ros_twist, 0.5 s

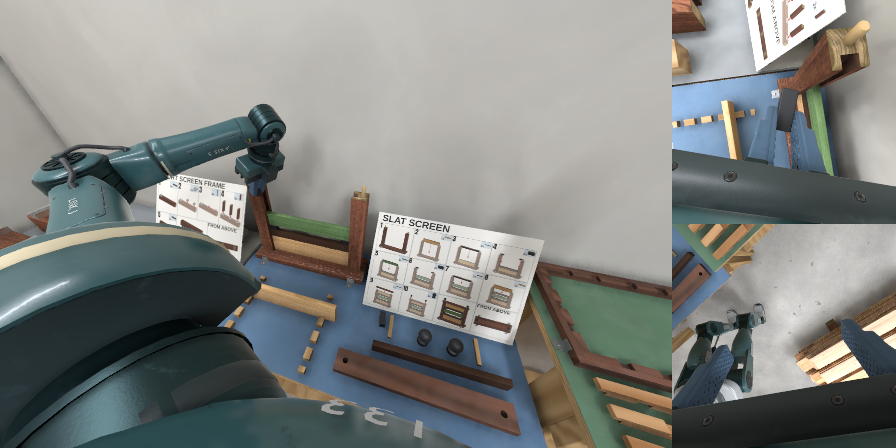R 349 -443 544, 0 0 -100, 0 -100 0, 110. L 360 589 341, -3 47 -88, 100 6 0, 15. Base. Head 42 38. Camera 94 57 648, 59 53 -61, 67 -75 0

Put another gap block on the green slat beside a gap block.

right_twist: {linear: {x: 0.000, y: 0.000, z: 0.000}, angular: {x: 0.00, y: 0.00, z: 0.00}}
right_gripper: {position: 0.110}
left_twist: {linear: {x: 0.106, y: 0.098, z: 0.026}, angular: {x: 0.00, y: 0.00, z: 0.60}}
left_gripper: {position: 0.000}
cmd_vel: {linear: {x: 0.000, y: 0.000}, angular: {z: 0.000}}
head: {pan: 0.00, tilt: 0.00}
